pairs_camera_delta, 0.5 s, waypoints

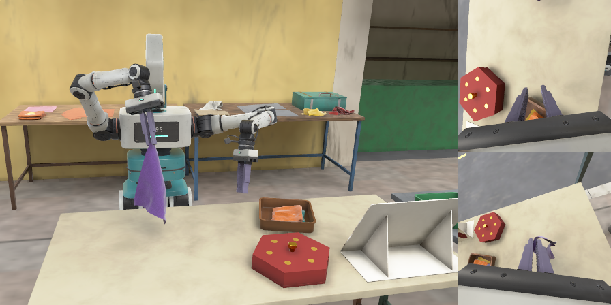R -278 -38 1479, 20 97 -12, -96 22 18, 9. L 53 154 1694, -9 100 -3, -46 -2 89, 34. Base. Camera 1606, 4 -95 -30

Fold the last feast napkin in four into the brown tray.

R: position x=+7 y=+1 z=-5 rotation rx=+2.0 ry=+13.5 rz=-0.8 grip=-4 | L: position x=-72 y=-17 z=-24 rotation rx=-8.9 ry=-12.7 rz=+0.4 grip=+8
